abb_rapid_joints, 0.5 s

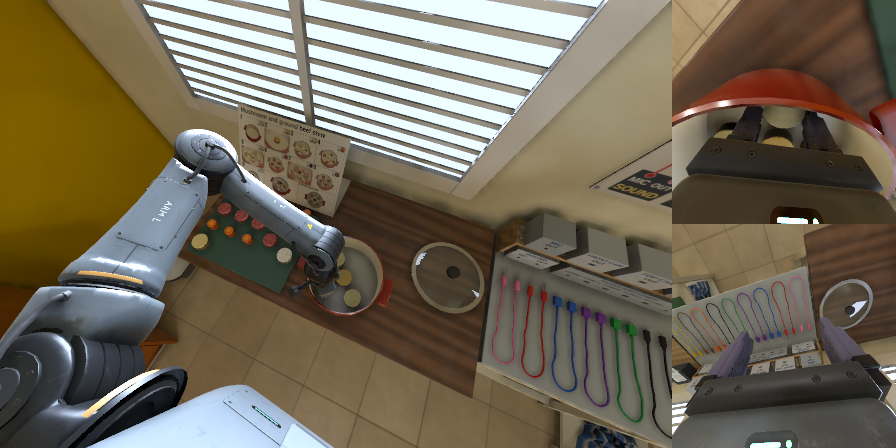R joints -10 135 5 103 -69 41 117, 413 -490 1196, 0 0 -100, 0 100 0, 94. L joints 82 28 -121 116 -61 -20 133, 322 131 807, -1 0 -100, 66 75 0, 54. Torso joints 764. Base. Head 29 64. Camera 214 30 1556, 38 21 -90, 48 -88 0
T_ROB_R: MoveAbsJ [-10.1,134.8,4.9,102.7,-69.4,40.7,116.6], vmax, fine, tool0;
T_ROB_R: g_MoveTo 94.0;
T_ROB_L: MoveAbsJ [82.4,27.8,-121.1,116.0,-61.0,-20.4,133.4], vmax, fine, tool0;
T_ROB_L: g_MoveTo 53.9;
Set_torso [764.4];
Set_base [0.0,0.0,0.0];
Set_head [28.6,64.0];

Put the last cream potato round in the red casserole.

T_ROB_L: MoveAbsJ [83.7,28.4,-120.2,117.8,-62.4,-19.5,134.7], vmax, fine, tool0;
T_ROB_L: g_MoveTo 68.9;
Set_base [0.0,-0.2,0.0];
